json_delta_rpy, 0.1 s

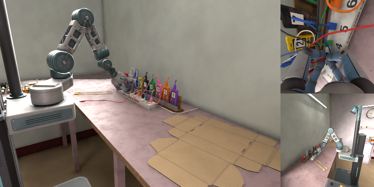R 601 192 54, 67 10 -73, -64 59 -50, 8, tips 0 -18 154, 8 0 152, 0 9 152, -20 0 156. Base. Camera -42 -921 416, 54 79 -30, 83 -56 1

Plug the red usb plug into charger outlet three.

{"arm": {"position": {"x": 0.1, "y": 0.4, "z": -1.1}, "rotation": {"roll": 0.5, "pitch": 0.2, "yaw": 0.2}, "grip": 0.00, "index": {"index_x": 1.1, "index_y": 0.0, "index_z": 0.1}, "middle": {"middle_x": 0.0, "middle_y": 1.1, "middle_z": 0.1}, "ring": {"ring_x": -1.0, "ring_y": 0.0, "ring_z": 0.0}}}
